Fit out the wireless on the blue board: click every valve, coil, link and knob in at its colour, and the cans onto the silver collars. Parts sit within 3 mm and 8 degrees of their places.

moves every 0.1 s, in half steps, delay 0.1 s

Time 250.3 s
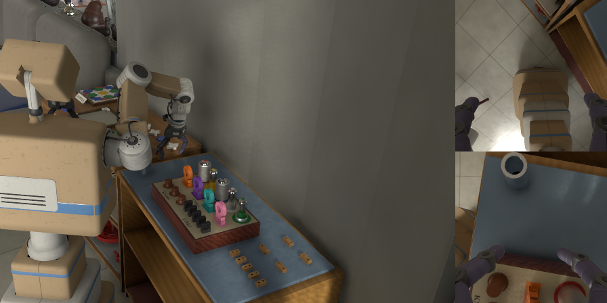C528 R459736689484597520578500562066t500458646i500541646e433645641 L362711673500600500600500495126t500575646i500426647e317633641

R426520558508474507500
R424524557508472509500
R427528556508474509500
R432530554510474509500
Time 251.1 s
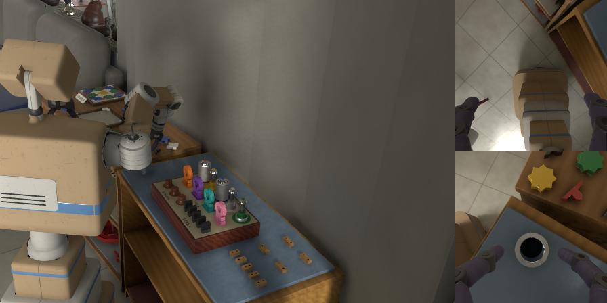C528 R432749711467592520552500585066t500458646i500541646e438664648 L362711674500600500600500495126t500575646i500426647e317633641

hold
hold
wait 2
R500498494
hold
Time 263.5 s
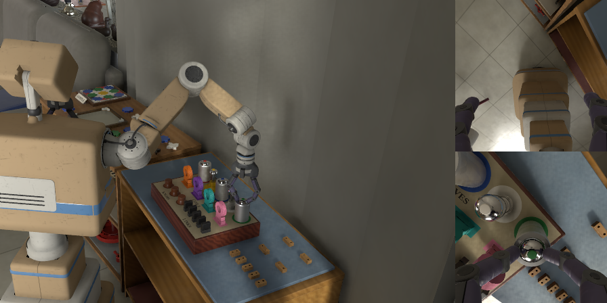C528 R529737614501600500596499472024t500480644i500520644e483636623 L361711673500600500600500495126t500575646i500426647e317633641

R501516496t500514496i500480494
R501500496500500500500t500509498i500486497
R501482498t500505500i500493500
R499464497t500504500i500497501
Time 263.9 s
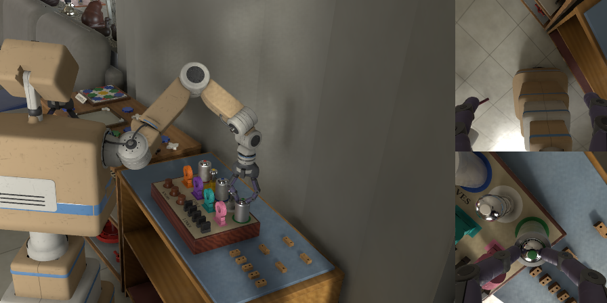C528 R529736613500600500596500472023t500479645i500519644e483635622 L361711674500600500600500495126t500575646i500426647e317633641

R495460496t500503500i500497500
R495476496t500494502i500507503
Ri500507502
R498496499
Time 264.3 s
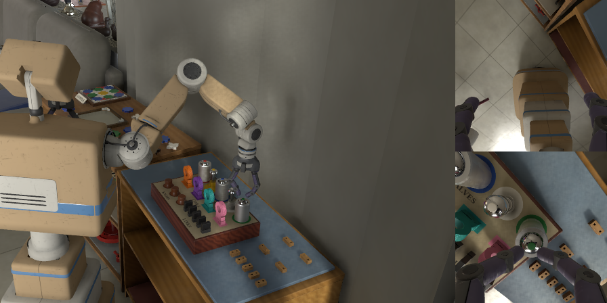C528 R529731613500600500596500472017t500482645i500516645e481632621 L361711673500600500600500495126t500575646i500426647e317633641

hold
hold
R486480479t500498500i500503500
R474462456t500486500i500514500
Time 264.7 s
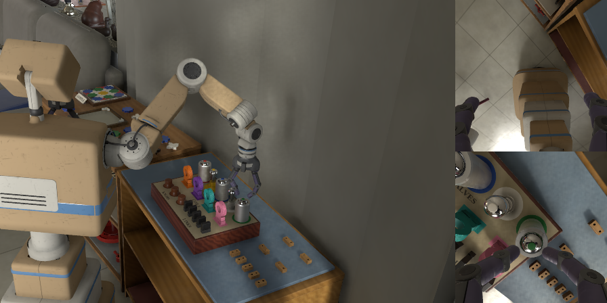C528 R529730613500600500596500472027t500478646i500522646e480631621 L362711673500600500600500495126t500575646i500426647e317633641

R463452433t500479500i500521500
R455452418
R454454416
R455458418e478470478
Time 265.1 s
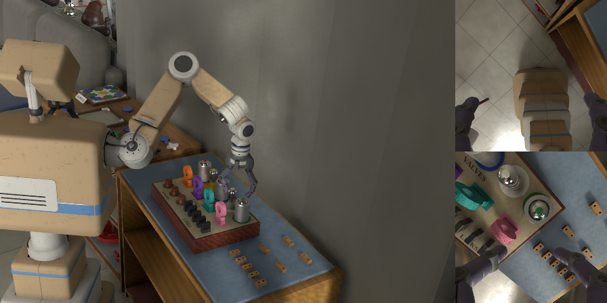C528 R521721598501600501596500472066t500458646i500540647e474624618 L362711673500600500600500495126t500575646i500426647e317633641

R462470431
R471480446
R485490470
hold
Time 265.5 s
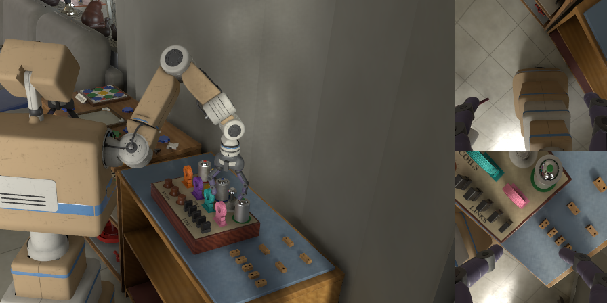C528 R514715586501600501596500472069t500457646i500543646e472620614 L362711673500600500600500495126t500575646i500426647e317633641

hold
hold
hold
hold
R499496497
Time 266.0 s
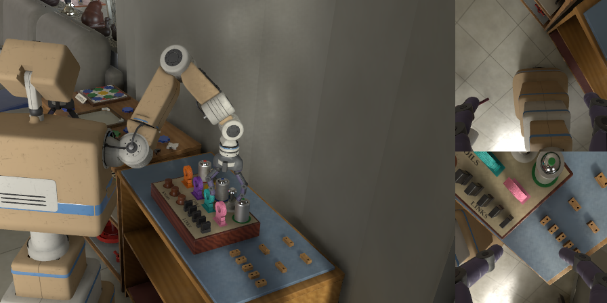C528 R514715585500600500596500472069t500457646i500543646e472620614 L362711673500600500600500495126t500575646i500426647e317633641

R499496496
hold
hold
hold
hold
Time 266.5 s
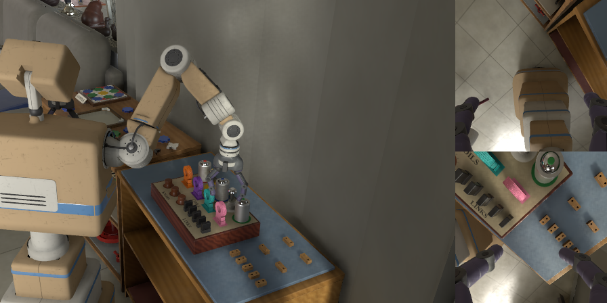C528 R514715585500600500596500472069t500457646i500543646e472620614 L362711673500600500600500495126t500575646i500426647e317633641

hold
hold
hold
hold
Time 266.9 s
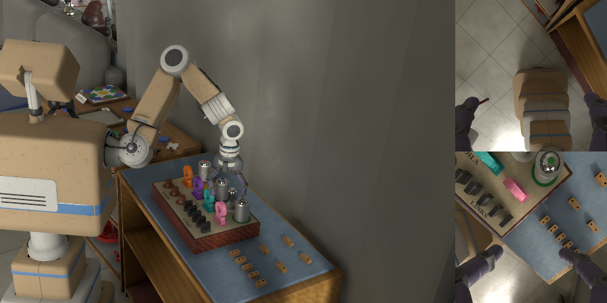C528 R514715585500600500596500472069t500457646i500543646e472620614 L362711673500600500600500495126t500575646i500426647e317633641

hold
hold
hold
hold
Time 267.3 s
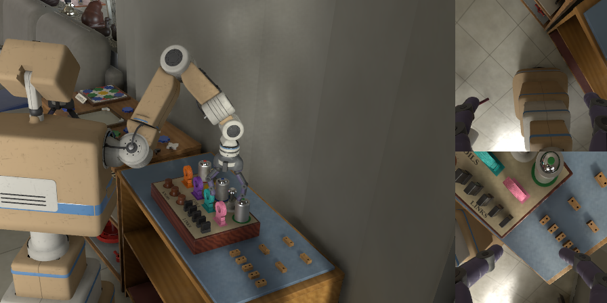C528 R514715585500600500596500472069t500457646i500543646e472620614 L362711673500600500600500495126t500575646i500426647e317633641

done
